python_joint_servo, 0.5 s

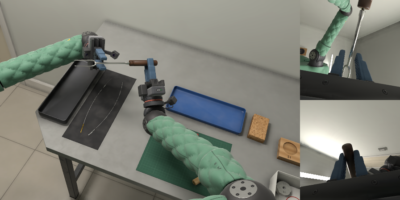R joints -52 116 23 109 110 65 90, 835 -465 251, 82 29 49, 37 37 -85, 18. L joints 74 -6 -69 49 -4 96 20, 771 -321 281, -80 -47 38, 43 1 90, 24. Torso joints 561. Camera 55 -527 1018, 63 3 -78, 16 -98 9
right.servo_j([-0.905, 2.031, 0.405, 1.905, 1.919, 1.142, 1.562])
right.gripper.move(0.018)
left.servo_j([1.295, -0.113, -1.206, 0.852, -0.063, 1.676, 0.352])
left.gripper.move(0.024)
torso.move(0.561)

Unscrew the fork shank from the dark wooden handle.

right.servo_j([-0.904, 2.030, 0.405, 1.906, 1.919, 1.141, 1.562])
right.gripper.move(0.000)
left.servo_j([1.601, -0.160, -1.432, 0.750, -0.512, 1.890, 0.175])
